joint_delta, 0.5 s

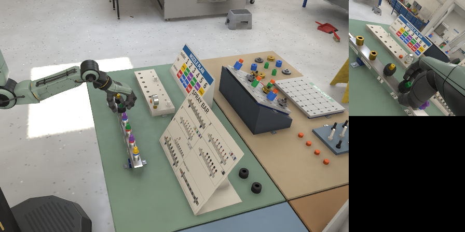R joints 31 -4 113 14 -74 -22, 500 -175 116, 0 0 -100, 99 -15 0, 46, tips 20 23 149, 31 89 150, 8 89 150, -13 48 80. Torso joints 823. Base. Camera -103 -1203 977, 53 59 -61, 76 -65 3

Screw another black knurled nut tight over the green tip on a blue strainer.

R575598390708317083490t500505500i500496500m500495500r500500500 B500500500
